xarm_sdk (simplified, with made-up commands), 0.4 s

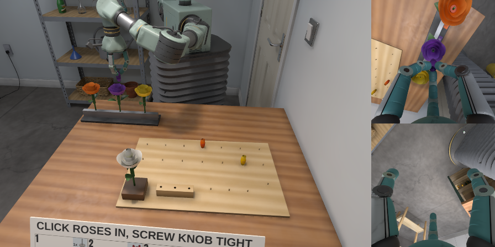R 348 -400 343, 0 0 -100, 0 100 0, 142, tips 0 -82 147, 71 41 147, -71 41 147. L 427 294 239, 3 0 -100, 50 -87 1, 9, tips 0 13 146, 11 -6 146, -11 -7 146. Base. Camera 492 1307 672, -28 -76 -58, -94 34 0
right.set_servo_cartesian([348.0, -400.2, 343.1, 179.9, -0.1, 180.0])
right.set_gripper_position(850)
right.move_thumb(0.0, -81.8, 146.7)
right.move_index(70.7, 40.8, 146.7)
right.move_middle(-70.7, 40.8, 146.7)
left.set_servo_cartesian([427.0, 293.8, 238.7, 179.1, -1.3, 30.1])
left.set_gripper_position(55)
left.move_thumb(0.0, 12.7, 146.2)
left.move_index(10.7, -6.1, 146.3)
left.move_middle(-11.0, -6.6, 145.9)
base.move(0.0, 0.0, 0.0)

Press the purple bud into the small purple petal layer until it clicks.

right.set_servo_cartesian([348.4, -400.3, 343.0, 179.9, 0.0, 180.0])
left.set_servo_cartesian([438.8, 293.6, 210.8, 178.5, -3.6, 30.1])
left.set_gripper_position(0)
left.move_thumb(0.0, -2.3, 138.0)
left.move_index(-9.1, 4.1, 133.3)
left.move_middle(7.3, 4.9, 133.6)
